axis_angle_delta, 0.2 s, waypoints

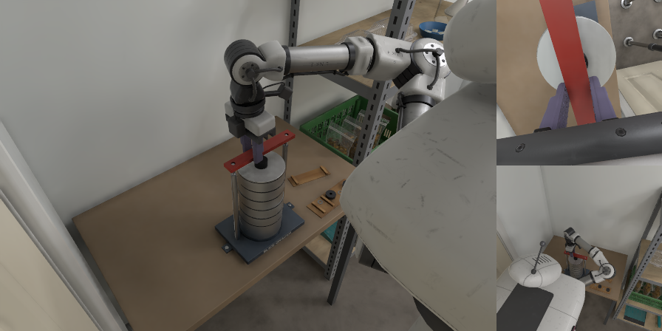R 584 25 292, -1 -7 -100, -100 -1 1, 27. Base. Camera 116 394 809, 58 -44 -68, -62 -79 -2

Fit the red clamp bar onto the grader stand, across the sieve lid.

position: 0.0 0.0 -0.1; gripper: 0.0
base: 0.0 0.0 0.0
